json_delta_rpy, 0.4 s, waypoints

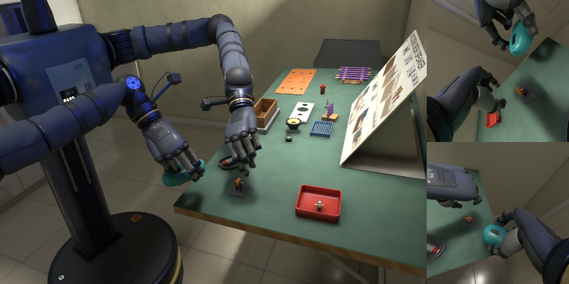R 532 -8 90, 13 29 -95, 91 -41 0, 49, tips 15 14 124, 24 77 125, 7 79 126, -10 43 56, -22 42 51. L 636 78 77, 43 -10 -90, -23 95 -22, 19, tips 15 -23 124, 15 -70 125, 7 -44 73, -10 -41 65, -22 -39 59. Camera 965 -441 491, -56 68 -49, 80 59 -9

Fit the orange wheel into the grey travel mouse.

{"right": {"position": {"x": 0.3, "y": -0.2, "z": -0.3}, "grip": 0.36, "thumb": {"thumb_x": 2.9, "thumb_y": 31.1, "thumb_z": -7.0}, "index": {"index_x": -1.7, "index_y": -17.1, "index_z": -3.0}, "middle": {"middle_x": -1.0, "middle_y": -17.0, "middle_z": -4.1}, "ring": {"ring_x": -0.3, "ring_y": -0.6, "ring_z": -0.2}, "little": {"little_x": 0.3, "little_y": 0.0, "little_z": -0.1}}, "left": {"position": {"x": -27.7, "y": -4.4, "z": -9.4}, "rotation": {"roll": 0.5, "pitch": 0.7, "yaw": -1.3}, "thumb": {"thumb_x": 0.6, "thumb_y": -0.3, "thumb_z": 0.0}, "index": {"index_x": 0.0, "index_y": 0.2, "index_z": 0.0}, "middle": {"middle_x": 0.0, "middle_y": -0.1, "middle_z": 0.4}, "ring": {"ring_x": 0.0, "ring_y": 1.0, "ring_z": 1.0}, "little": {"little_x": 0.1, "little_y": -0.3, "little_z": -0.2}}}
